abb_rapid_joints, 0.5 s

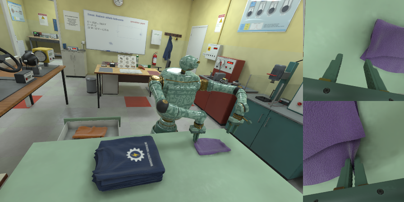R joints 90 8 -97 91 -135 94 66, 471 29 795, 7 4 -100, -16 -99 -5, 6. L joints 108 63 -105 106 -112 84 20, 506 303 879, 9 -14 -99, 1 -99 14, 45. Torso joints 245. Base. Camera 1165 -594 1459, -87 28 -41, 25 96 13
T_ROB_R: MoveAbsJ [89.6,8.4,-97.4,91.0,-134.8,94.0,65.9], vmax, fine, tool0;
T_ROB_R: g_MoveTo 6.2;
T_ROB_L: MoveAbsJ [108.1,62.5,-105.0,106.5,-111.9,84.3,19.6], vmax, fine, tool0;
T_ROB_L: g_MoveTo 45.3;
Set_torso [245.1];
Set_base [0.0,0.0,0.0];

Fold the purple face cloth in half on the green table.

T_ROB_R: MoveAbsJ [89.6,7.8,-97.3,90.2,-134.4,94.1,65.4], vmax, fine, tool0;
T_ROB_R: g_MoveTo 7.3;
T_ROB_L: MoveAbsJ [108.2,62.5,-105.0,106.4,-111.9,84.3,19.6], vmax, fine, tool0;
Set_base [0.2,0.2,0.0];
